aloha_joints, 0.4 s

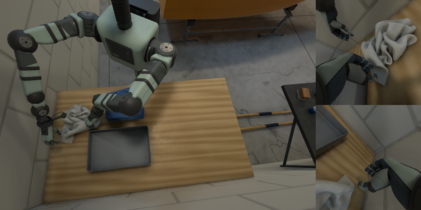R joints 115 17 25 82 8 -1 -38, 635 -154 113, 3 1 -100, 93 38 4, 33, tips 13 17 105, 17 62 105, 3 63 105, -10 63 102. L joints 99 2 54 101 38 34 -24, 470 -61 47, 3 -3 -100, -90 44 -4, 17, tips 13 -25 104, 18 -54 106, 3 -54 106, -10 -54 103. Torso joints 757. Base. Camera 520 371 982, -33 -13 -94, -44 90 3
[1.733, 0.034, 0.944, 1.758, 0.663, 0.587, -0.413, 0.21, 0.013, -0.025, 0.104, 0.018, -0.054, 0.106, 0.003, -0.054, 0.106, -0.010, -0.054, 0.103, 2.008, 0.301, 0.429, 1.436, 0.136, -0.009, -0.669, 0.41, 0.013, 0.017, 0.105, 0.017, 0.062, 0.105, 0.003, 0.063, 0.105, -0.010, 0.063, 0.102, 0.757, 0.000, 0.000, 0.000]

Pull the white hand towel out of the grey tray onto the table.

[1.702, -0.071, 1.029, 1.733, 0.988, 0.647, -0.015, 0.32, 0.013, -0.021, 0.104, 0.018, -0.058, 0.106, 0.003, -0.057, 0.106, -0.010, -0.059, 0.103, 2.008, 0.301, 0.429, 1.436, 0.136, -0.009, -0.669, 0.42, 0.012, 0.017, 0.105, 0.017, 0.063, 0.105, 0.003, 0.063, 0.105, -0.010, 0.063, 0.102, 0.757, 0.000, 0.000, 0.000]
